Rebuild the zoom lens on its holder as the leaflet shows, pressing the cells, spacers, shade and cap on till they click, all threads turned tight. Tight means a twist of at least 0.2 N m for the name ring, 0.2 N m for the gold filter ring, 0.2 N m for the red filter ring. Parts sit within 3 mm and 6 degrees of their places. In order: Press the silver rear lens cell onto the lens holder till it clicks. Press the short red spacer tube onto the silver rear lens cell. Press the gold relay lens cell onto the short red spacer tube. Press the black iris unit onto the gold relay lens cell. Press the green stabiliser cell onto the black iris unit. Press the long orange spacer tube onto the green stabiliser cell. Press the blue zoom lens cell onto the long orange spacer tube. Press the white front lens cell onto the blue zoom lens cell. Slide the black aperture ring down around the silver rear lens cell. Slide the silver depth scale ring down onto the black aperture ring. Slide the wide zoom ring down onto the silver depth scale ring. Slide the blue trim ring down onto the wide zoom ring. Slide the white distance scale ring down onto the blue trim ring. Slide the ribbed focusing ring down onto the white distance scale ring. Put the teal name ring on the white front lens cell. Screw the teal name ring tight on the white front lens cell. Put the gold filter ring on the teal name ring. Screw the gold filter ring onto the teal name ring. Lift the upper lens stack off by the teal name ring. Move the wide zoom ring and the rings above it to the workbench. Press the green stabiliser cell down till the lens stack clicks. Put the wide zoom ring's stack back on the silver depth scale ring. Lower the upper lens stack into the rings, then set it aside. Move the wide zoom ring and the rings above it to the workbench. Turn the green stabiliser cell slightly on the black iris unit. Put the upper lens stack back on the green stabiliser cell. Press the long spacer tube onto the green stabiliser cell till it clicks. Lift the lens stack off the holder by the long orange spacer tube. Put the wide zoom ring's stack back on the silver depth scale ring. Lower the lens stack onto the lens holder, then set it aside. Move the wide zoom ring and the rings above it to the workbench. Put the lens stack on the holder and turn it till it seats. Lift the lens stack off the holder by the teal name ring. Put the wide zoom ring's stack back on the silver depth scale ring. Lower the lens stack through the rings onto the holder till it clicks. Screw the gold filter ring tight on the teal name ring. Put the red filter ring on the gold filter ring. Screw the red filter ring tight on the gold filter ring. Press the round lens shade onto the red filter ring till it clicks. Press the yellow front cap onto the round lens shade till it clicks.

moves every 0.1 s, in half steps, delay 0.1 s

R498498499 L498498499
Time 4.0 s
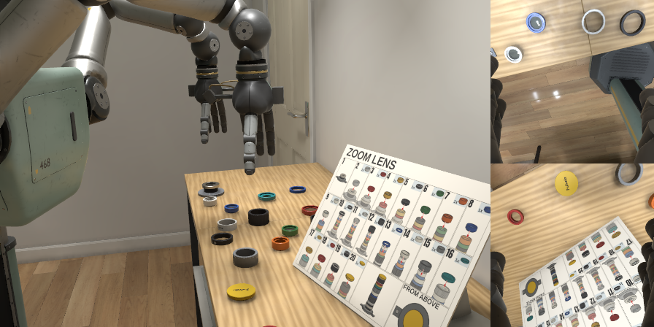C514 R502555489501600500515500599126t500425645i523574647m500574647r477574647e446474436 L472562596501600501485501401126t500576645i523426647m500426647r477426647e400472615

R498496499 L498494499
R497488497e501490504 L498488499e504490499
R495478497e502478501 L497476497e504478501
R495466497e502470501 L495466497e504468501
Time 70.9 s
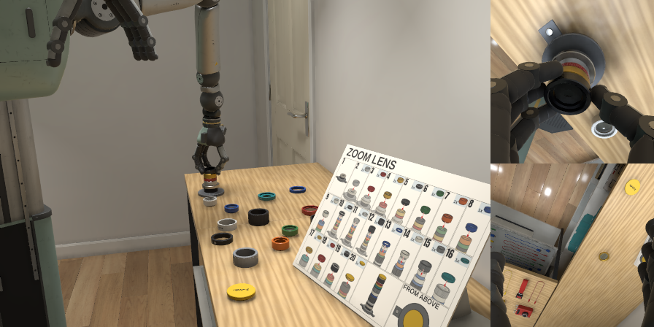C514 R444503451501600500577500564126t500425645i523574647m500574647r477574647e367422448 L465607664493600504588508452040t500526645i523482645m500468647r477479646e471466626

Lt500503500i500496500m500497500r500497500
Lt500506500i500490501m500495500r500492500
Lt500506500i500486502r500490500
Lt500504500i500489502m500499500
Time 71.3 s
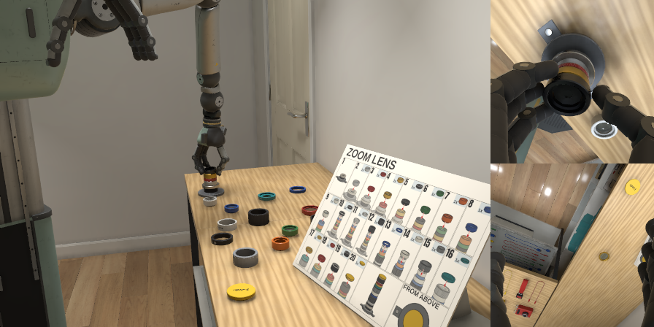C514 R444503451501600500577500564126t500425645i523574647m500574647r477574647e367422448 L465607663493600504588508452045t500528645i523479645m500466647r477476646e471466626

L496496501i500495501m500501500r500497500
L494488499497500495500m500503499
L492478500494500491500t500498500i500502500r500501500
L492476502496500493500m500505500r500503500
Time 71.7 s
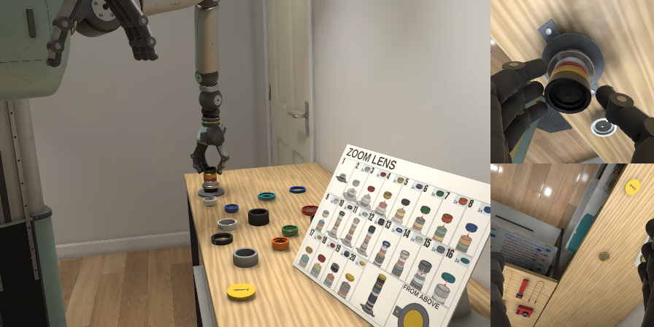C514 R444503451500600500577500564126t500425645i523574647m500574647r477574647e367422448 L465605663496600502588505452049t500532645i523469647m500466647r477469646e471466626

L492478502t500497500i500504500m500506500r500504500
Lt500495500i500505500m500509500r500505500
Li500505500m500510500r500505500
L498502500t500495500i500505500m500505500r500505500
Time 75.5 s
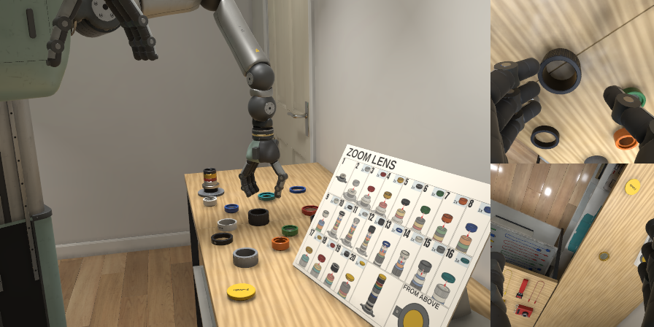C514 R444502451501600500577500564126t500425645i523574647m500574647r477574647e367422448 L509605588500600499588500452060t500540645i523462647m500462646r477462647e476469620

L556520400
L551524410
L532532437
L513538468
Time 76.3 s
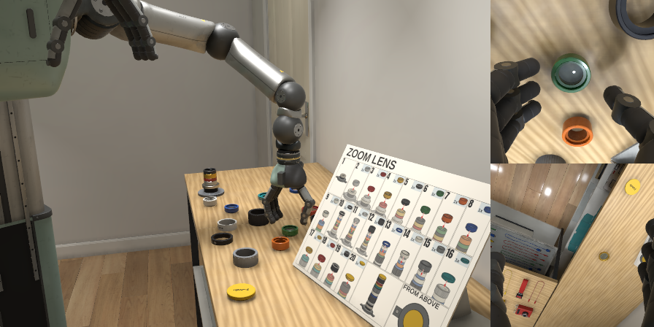C514 R444502451501600500577500564126t500425645i523574647m500574647r477574647e367422448 L522615565500600500588500452060t500540645i523462647m500462646r477462647e481502612

L498498500
hold
L500498498
L500496498
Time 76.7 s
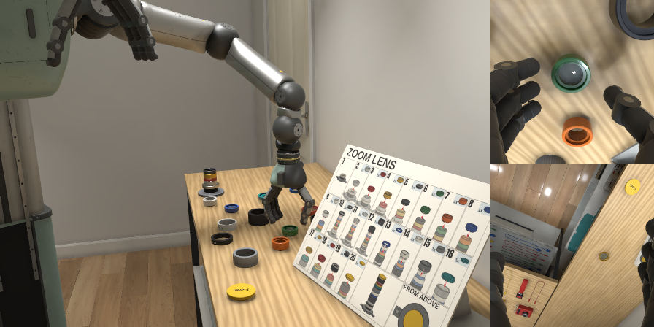C514 R444503451501600500577500564126t500425645i523574647m500574647r477574647e367422448 L523615565500600500588500452060t500540645i523462647m500462646r477462647e481502612

L500496498
hold
hold
L496498501
L497508503t500499500e504506491
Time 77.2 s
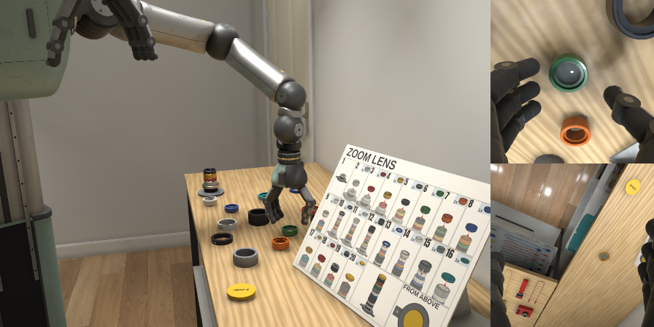C514 R444502451501600500577500564126t500425645i523574647m500574647r477574647e367422448 L523615565500600500588500453060t500540645i523462647m500462646r477462647e481502611

L497528507502502500500t500496500i500502500m500502500r500502500
L499536504t500499500i500501500m500501500r500501500
L499530504t500496500i500505500m500504500r500504500
L499516502t500493499
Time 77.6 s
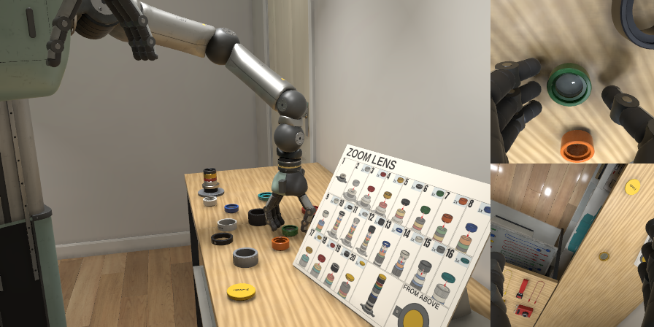C514 R444503451501600500577500564126t500425645i523574647m500574647r477574647e367422448 L523620565500600500588500452058t500538645i523463647m500463646r477463647e481505609

Lt500483497i500508499m500508499r500509499
Lt500499500i500501500m500502500r500502500
L496498501t500496500i500504500m500503500r500503500
Lt500489497i500509499m500508499r500508499
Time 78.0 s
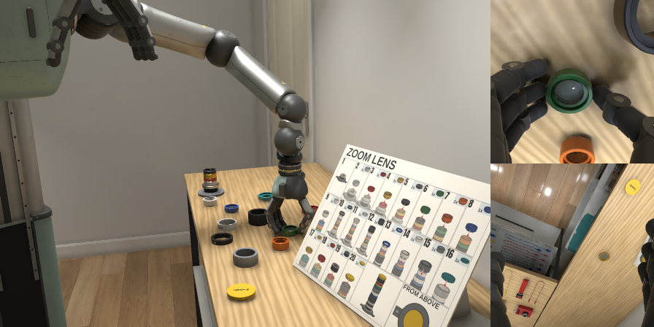C514 R444502451501600500577500564126t500425645i523574647m500574647r477574647e367422448 L523622566500600500588500452044t500529644i523469647m500468646r477468646e481507609

Lt500476492i500515497m500514497r500514497
Lt500473489i500516495m500516496r500516496
Lt500477491i500511497m500518496
Lt500477491i500510498m500525494r500512497
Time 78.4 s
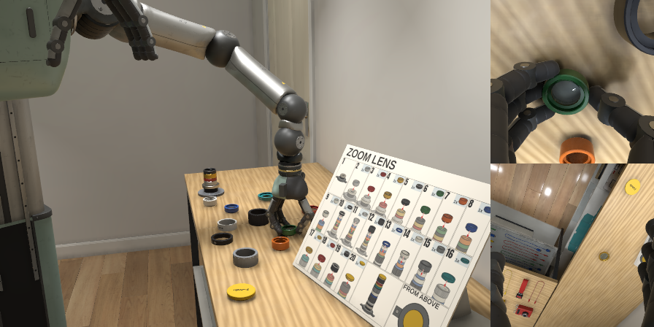C514 R444502451501600500577500564126t500425645i523574647m500574647r477574647e367422448 L523623566500600500588500452038t500522643i523479645m500467646r477477645e481507609

hold
hold
Lr500509497
hold
hold
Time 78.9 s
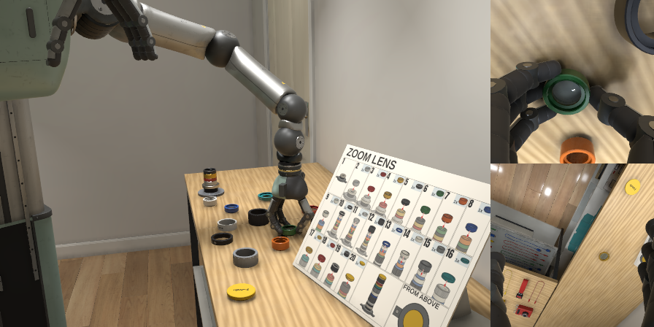C514 R444502451501600500577500564126t500425645i523574647m500574647r477574647e367422448 L523623566500600501588500452037t500523643i523481645m500468646r477479645e481507609

L496496499
hold
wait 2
L495464503
L492428508
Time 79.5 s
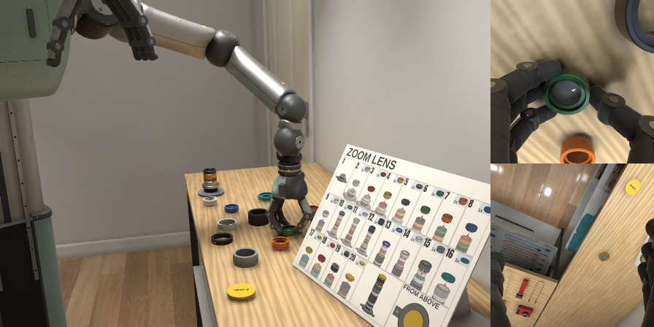C514 R444503451501600500577500564126t500425645i523574647m500574647r477574647e367422448 L523622565500600500588500452037t500523643i523481645m500468646r477479645e481507609

L481406525
L467402543
L456410564
L445428579
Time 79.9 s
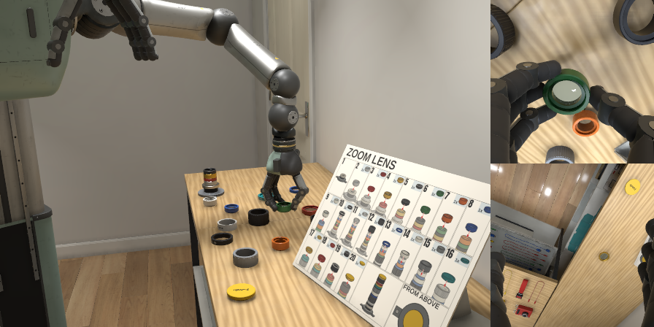C514 R444503451500600500577500564126t500425645i523574647m500574647r477574647e367422448 L520605571501600501588500452037t500523643i523481645m500468646r477479645e480489617

L438446587
L434460594499498502500e464390515
L434470596e463414511
L433474598e463424509
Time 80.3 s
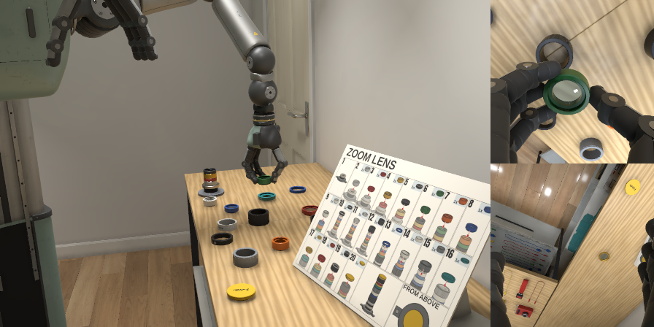C514 R444503451501600500577500564126t500425645i523574647m500574647r477574647e367422448 L507593589500600501588500452037t500523643i523481645m500468646r477479645e474460621

L433476598
L431476599
L432476596
L432478596
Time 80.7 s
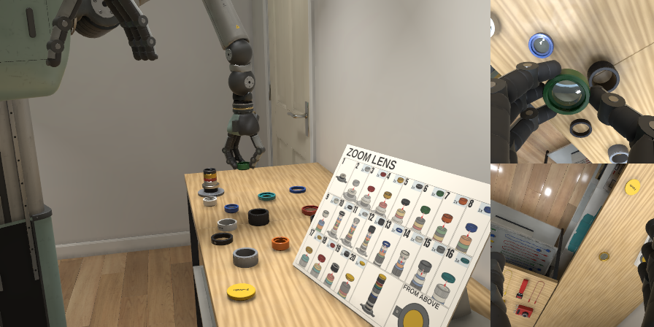C514 R444503451500600500577500564126t500425645i523574647m500574647r477574647e367422448 L493588611500600500588500452037t500523643i523481645m500468646r477479645e465445623

L432478596
L432478596
L431486599
L431496599e482504519
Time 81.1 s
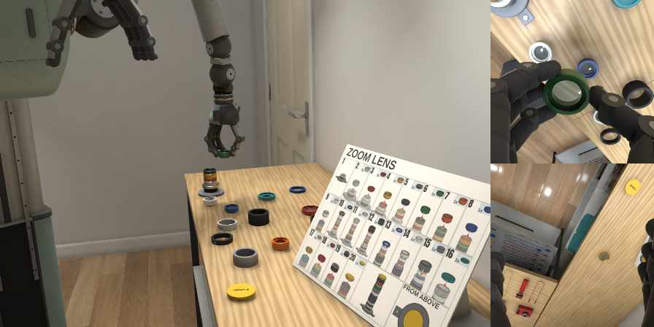C514 R444502451501600500577500564126t500425645i523574647m500574647r477574647e367422448 L480584629500600500588500452037t500523643i523481645m500468646r477479645e459437623

L436514593
L441528582
L455534562
L467532545
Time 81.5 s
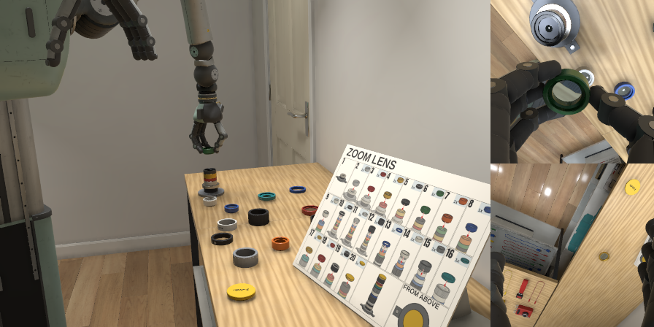C514 R444502451501600500577500564126t500425645i523574647m500574647r477574647e367422448 L465586652499600500588500452037t500523643i523481645m500468646r477479645e457441628

L483518523
hold
hold
L496498499
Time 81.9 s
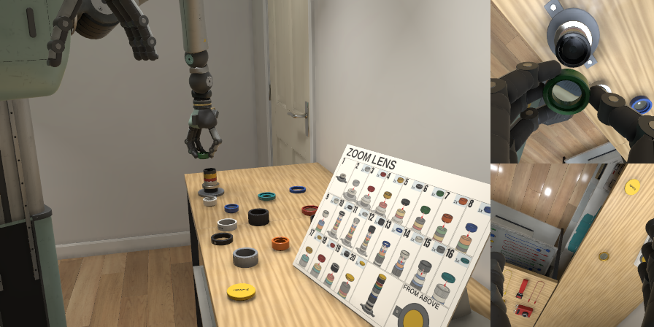C514 R444503451500600500577500564126t500425645i523574647m500574647r477574647e367422448 L461591658499600500588501452037t500523643i523481645m500468646r477479645e458447630

L497500503
L505506511503500503500
L512512518503500505500
L515522519503500505500
